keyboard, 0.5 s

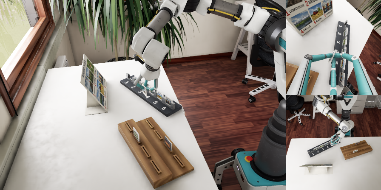R -21 619 945, -18 84 52, 94 -1 35, 0, tips 0 -8 199, 5 3 199, -4 3 199. Camera 744, -3 57 82, 100 5 0

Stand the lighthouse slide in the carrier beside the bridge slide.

> a36 w98 k2 q6 l1 z4
